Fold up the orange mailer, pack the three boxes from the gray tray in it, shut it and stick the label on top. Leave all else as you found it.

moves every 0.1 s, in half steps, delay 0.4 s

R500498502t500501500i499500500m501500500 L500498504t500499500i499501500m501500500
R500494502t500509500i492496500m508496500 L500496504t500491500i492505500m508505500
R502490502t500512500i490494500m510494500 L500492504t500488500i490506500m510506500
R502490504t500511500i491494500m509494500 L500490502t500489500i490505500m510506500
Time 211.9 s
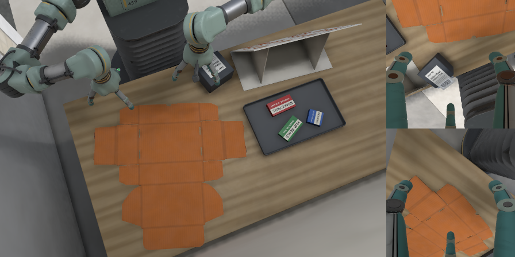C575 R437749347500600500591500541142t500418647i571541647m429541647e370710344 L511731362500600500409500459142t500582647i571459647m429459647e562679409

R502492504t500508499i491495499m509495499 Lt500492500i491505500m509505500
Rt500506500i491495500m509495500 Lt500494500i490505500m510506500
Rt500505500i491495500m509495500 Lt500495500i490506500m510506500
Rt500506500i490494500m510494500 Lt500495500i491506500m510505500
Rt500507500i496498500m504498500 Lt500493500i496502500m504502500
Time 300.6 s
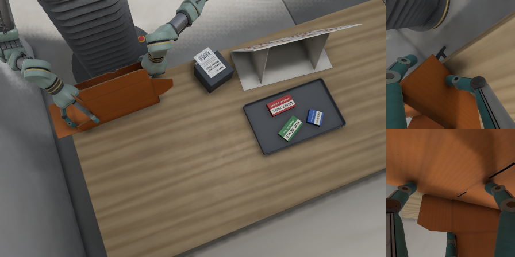C575 R407778336550578462584469545133t500425647i564537647m436537647e330764398 L466781378478597491595523520059t500499640i563463646m469477651e512734444

L492528504
Ri517494496m501500500 L492530504
L492532504
Ri517494495
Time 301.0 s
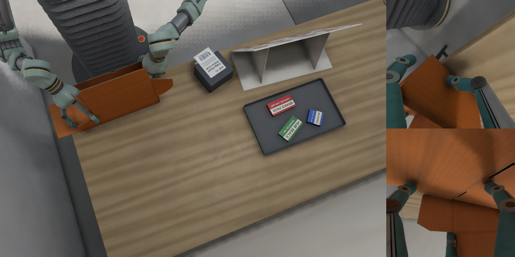C575 R407778336550578462583469545133t500425647i564537647m435537647e330764398 L466781378477597491595524519062t500498639i565461646m469476651e512735445

L492530504
Rt500501500i518494495
R500540506500498500500
Rm500501500
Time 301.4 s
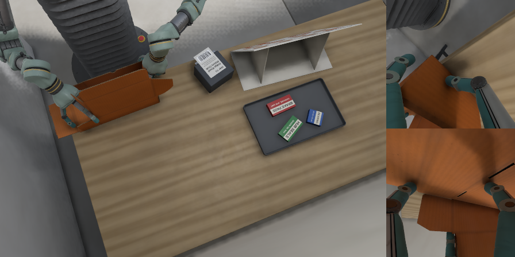C575 R407778336550578462583469546133t500425647i564537647m435537647e330764398 L466782378477597490595524519063t500498638i566461646m469476650e512735445

hold
hold
Ri518494495m501501500 L494514500504492502500
L496500498506490496500
L496498498508490492500
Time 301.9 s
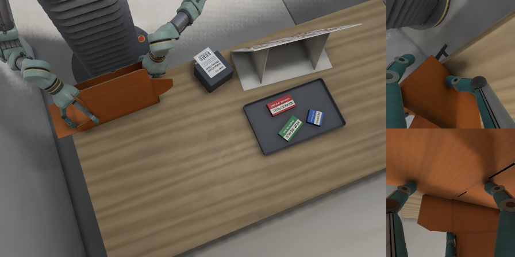C575 R407778336550578462583469546133t500426647i564537647m435537647e330764398 L466782378477597490595524519063t500498638i566461646m468476650e512735445

R500538508t500499500 L498496498506490490500
Ri518493495 L498496498506490490500
L500496498506490490500m503509499
L500496498506490490500
L500496500506492488500t500487490i497500501m502507500
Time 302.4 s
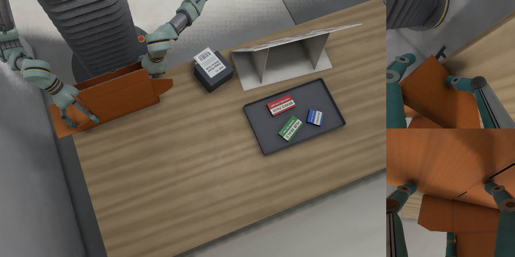C575 R406778336550578462583469545133t500426647i564538647m436538647e330764398 L467781378482598493596519521061t500498639i566463646m470478650e512733442

Ri518493494 L500500500506492492500m501507500
L500504500504494494500
Rm499500500 L500510500
Ri518493495 L500514502504494498500e492512500
